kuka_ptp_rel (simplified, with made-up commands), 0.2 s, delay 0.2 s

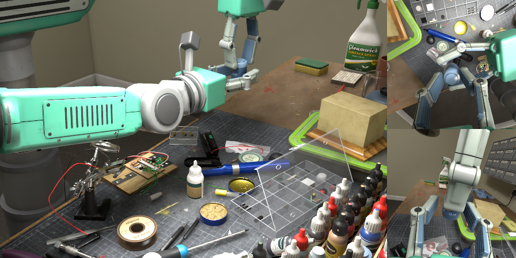R joints 72 4 78 87 59 -14 13, 415 258 195, 0 100 0, 100 0 0, 46. L joints 86 51 102 122 -88 -98 -115, 416 253 221, 0 0 -100, -10 -99 0, 29. Torso joints 330. Base. Camera 838 -309 440, -62 64 -46, 72 69 0

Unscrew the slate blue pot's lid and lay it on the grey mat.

R: PTP_REL {A1 0.15, A2 -0.12, A3 -0.11, A4 -0.18, A5 0.02, A6 -0.12, A7 0.19}
R: GRIP(0.0)
L: GRIP(0.0)
